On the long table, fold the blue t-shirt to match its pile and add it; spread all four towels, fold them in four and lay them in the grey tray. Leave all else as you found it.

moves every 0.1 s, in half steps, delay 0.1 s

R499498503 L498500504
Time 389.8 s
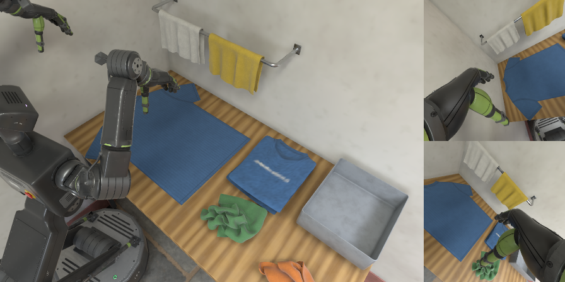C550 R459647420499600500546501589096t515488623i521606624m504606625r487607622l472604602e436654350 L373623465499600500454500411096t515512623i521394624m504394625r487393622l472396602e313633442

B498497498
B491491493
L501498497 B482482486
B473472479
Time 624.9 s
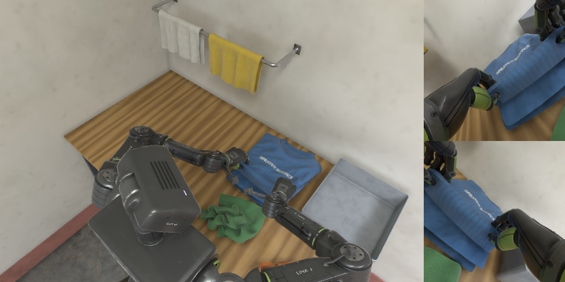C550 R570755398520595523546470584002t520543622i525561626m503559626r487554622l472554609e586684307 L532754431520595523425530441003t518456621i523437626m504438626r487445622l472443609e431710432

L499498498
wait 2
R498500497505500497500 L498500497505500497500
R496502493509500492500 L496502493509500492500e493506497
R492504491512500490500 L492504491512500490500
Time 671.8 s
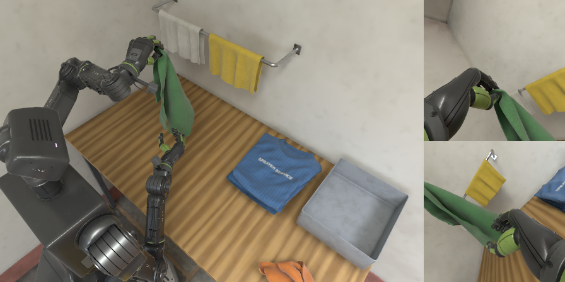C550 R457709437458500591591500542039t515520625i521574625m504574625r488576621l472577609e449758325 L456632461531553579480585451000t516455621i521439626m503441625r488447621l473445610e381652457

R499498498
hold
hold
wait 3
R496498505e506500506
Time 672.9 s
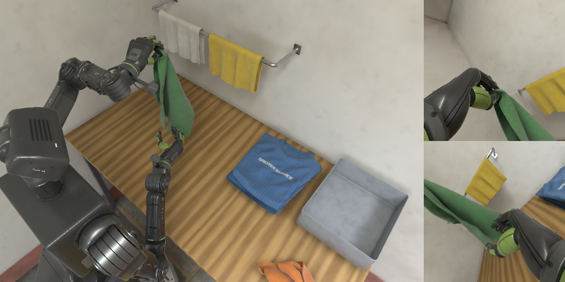C550 R455709441458500591591500542040t515520625i521574625m504574625r488576621l472577609e450757328 L456632461531553579480585451000t516455621i521439626m503441625r488447621l473445610e381652457

R486502526e517494522
R487500528e520492523
R487500528e517492522
R488500525e507494522
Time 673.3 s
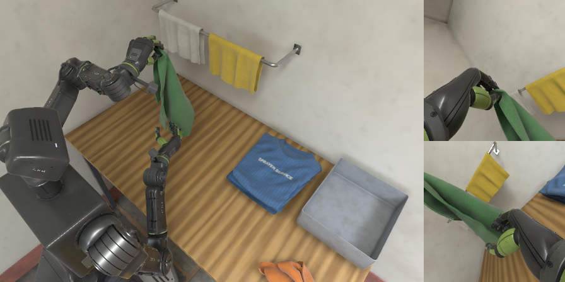C550 R452710448458500591591500542040t515520625i521574625m504574625r488576621l472577609e454756333 L456632461531553579480585451000t516455621i521439626m503441625r488447621l473445610e381652457

R490500521e496496519
R489500517e498496516
R490500514e504496514
R495500508e505496508
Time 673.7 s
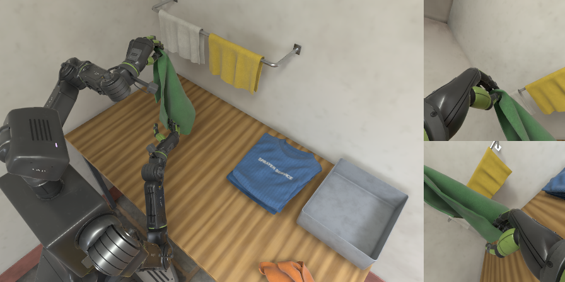C550 R450711452458500591591500542040t515520625i521574625m504574625r488576621l472577609e453755336 L456632461531553579480585451000t516455621i521439626m503441625r488447621l473445610e381652457

Re502498503
hold
hold
hold
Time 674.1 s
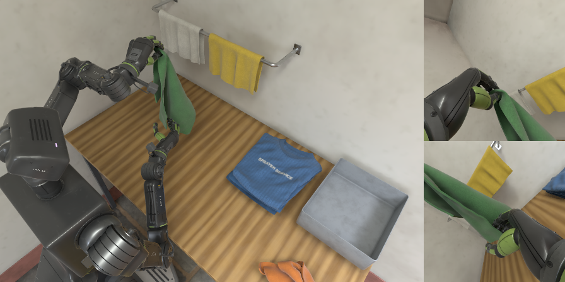C550 R450711452458500591591500542040t515520625i521574625m504574625r488576621l472577609e454755337 L456632461531553579480585451000t516455621i521439626m503441625r488447621l473445610e381652457

R501498497
R502498496
hold
hold
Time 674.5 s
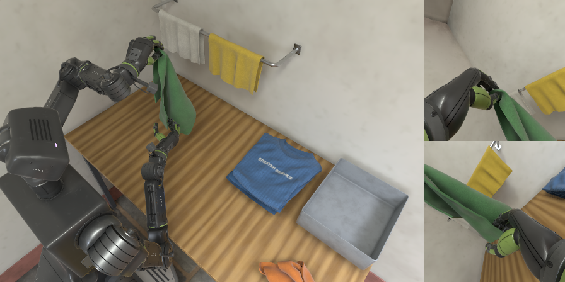C550 R450711452458500591591500542040t515520625i521574625m504574625r488576621l472577609e454755336 L456632461531553579480585451000t516455621i521439626m503441625r488447621l473445610e381652457

hold
hold
Rt500501500i500499500m500499500
Rr500498500l500498500
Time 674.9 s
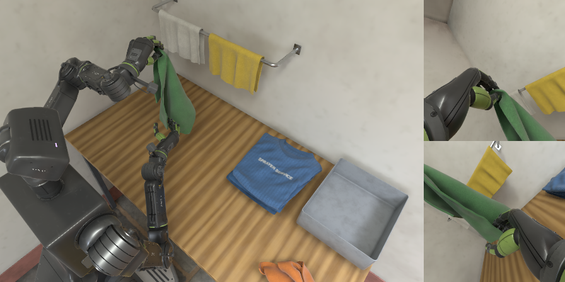C550 R450711452458500591591500542039t515520625i521574625m504574625r488576621l472577609e454755336 L456632461531553579480585451000t516455621i521439626m503441625r488447621l473445610e381652457

Rt500502500r500499500l500500499
R501498497t500504499i500499500r500494500l500494500
Rt500509498i500496499m500498499r500494500
Rt500504499i500498500m500499500
R502498499t501513497i500493499m500497499
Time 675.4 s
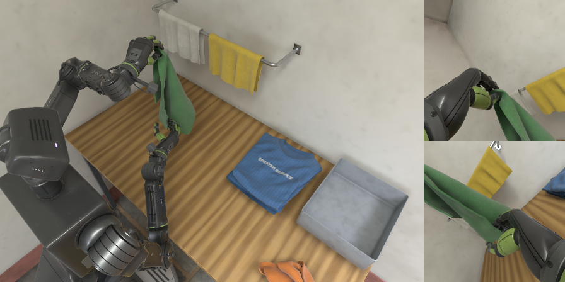C550 R450711452458500591591500542030t515527623i521571625m504572624r488569621l472571609e454755336 L456632461531553579480585451000t516455621i521439626m503441625r488447621l473445610e381652457

Rt500497501i500499501m500497501r500501500l500501500
Rt500505499i500497499m500498500r499499500l500498500
Rt499494502i500502501m500501501r499500500l500499500
Ri500500501m500499500
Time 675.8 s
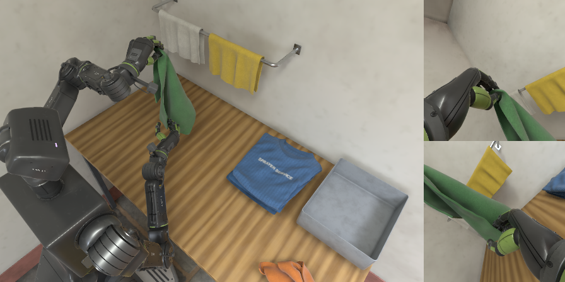C550 R451711452458500591591500542028t515527624i521569626m504571625r487568621l472570609e454755336 L456632461531553579480585451000t516455621i521439626m503441625r488447621l473445610e381652457

Rt500498501i500501500r500496500l500497500
Rt501508498i500495499m500496499l500496500
Rt500503499i500497499m500499500r500496500
Rt501508498i500494499m500499499
Rt499498502i500498501m500496501
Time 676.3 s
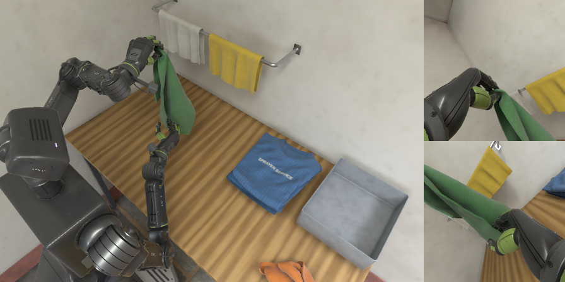C550 R451711452458500591591500542020t516532623i521565625m504568625r487564621l472566609e454755336 L456632461531553579480585451000t516455621i521439626m503441625r488447621l473445610e381652457

Rt500500501i500500501m500499500r500499500l500499500
R501496497t501511497i500495499m500496500r500498500l500498500
Rt500503499i500497499m500499499r500496500l500496500
R501498497502502499500t500508498i500495499m500497500
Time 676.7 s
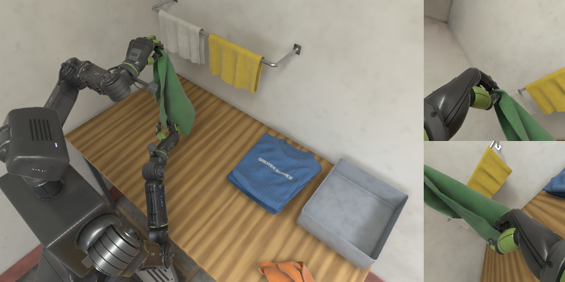C550 R451711452458500591591500542011t516537622i521562625m504565625r487563621l472565609e454754337 L456632461531553579480585451000t516455621i521439626m503441625r488447621l473445610e381652457

Rt499495502i500502501m500501501
R499498498t500505499i500497500m500498500
Rt499495502i500500501m500496500l500501500
Rt500498501i500498500r500499500l500499500
